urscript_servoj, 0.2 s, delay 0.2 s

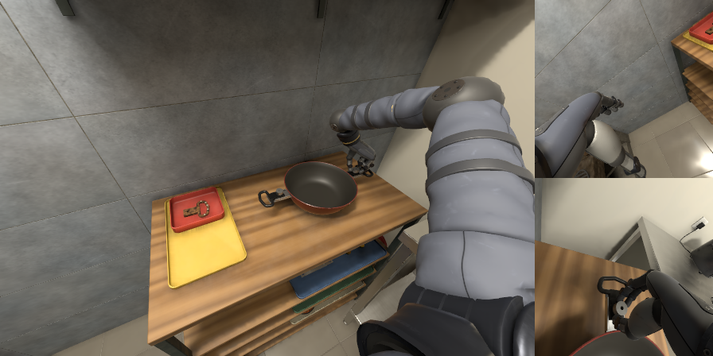R joints -55 132 17 67 100 -82 125, 502 -612 93, -1 0 -100, -52 -85 0, 20, tips 15 29 124, 24 64 126, 6 63 125, -10 43 56, -22 42 51. L joints -5 70 55 125 84 -107 19, 353 447 256, 0 0 -100, -100 0 0, 96, tips 15 12 123, 21 -106 124, 4 -106 125, -13 -107 122, -28 -104 102. Torso joints 666. Base. Head -27 39. Camera 128 -39 529, 69 -35 -63, -45 -89 0
servoj([-0.9662, 2.3056, 0.2979, 1.1692, 1.7429, -1.4276, 2.1835]) # right
rq_move(202) # right
set_thumb([0.015, 0.029, 0.124]) # right
set_index([0.024, 0.064, 0.126]) # right
set_middle([0.006, 0.063, 0.125]) # right
set_ring([-0.010, 0.043, 0.056]) # right
set_little([-0.022, 0.042, 0.051]) # right
servoj([-0.0864, 1.2166, 0.9533, 2.1850, 1.4648, -1.8728, 0.3325]) # left
rq_move(0) # left
set_thumb([0.015, 0.012, 0.123]) # left
set_index([0.021, -0.106, 0.124]) # left
set_middle([0.004, -0.106, 0.125]) # left
set_ring([-0.013, -0.107, 0.122]) # left
set_little([-0.028, -0.104, 0.102]) # left
set_torso([0.666])
set_base([0.000, 0.000, 0.0000])
set_head([-0.4703, 0.6808])

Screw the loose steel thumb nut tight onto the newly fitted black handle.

servoj([-0.5915, 2.0736, 0.0986, 1.5617, 1.3023, -1.0039, 1.6684]) # right
rq_move(173) # right
set_thumb([0.015, 0.024, 0.124]) # right
set_index([0.023, 0.069, 0.125]) # right
set_middle([0.006, 0.069, 0.125]) # right
set_ring([-0.010, 0.041, 0.062]) # right
set_little([-0.021, 0.040, 0.056]) # right
servoj([-0.0857, 1.2189, 0.9525, 2.1848, 1.4661, -1.8724, 0.3344]) # left
